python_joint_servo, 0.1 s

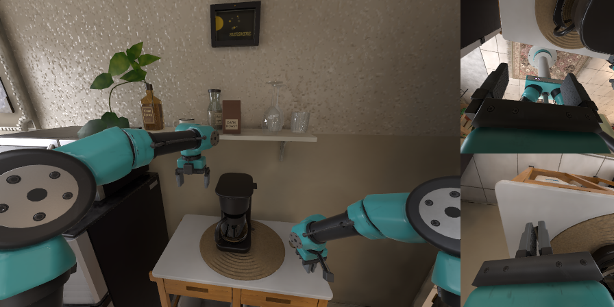R joints -7 28 121 -33 38 17, 537 -251 933, 0 0 -100, -30 96 0, 8. L joints -21 20 82 -19 85 24, 581 210 1253, 0 0 -100, 0 -100 0, 94. Camera 63 10 1546, 95 10 -31, 11 -99 0
right.servo_j([-0.114, 0.483, 2.115, -0.581, 0.670, 0.297])
right.gripper.move(0.008)
left.servo_j([-0.374, 0.354, 1.435, -0.325, 1.488, 0.422])
left.gripper.move(0.094)

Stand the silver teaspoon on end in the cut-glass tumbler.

right.servo_j([-0.113, 0.483, 2.113, -0.576, 0.666, 0.300])
right.gripper.move(0.000)
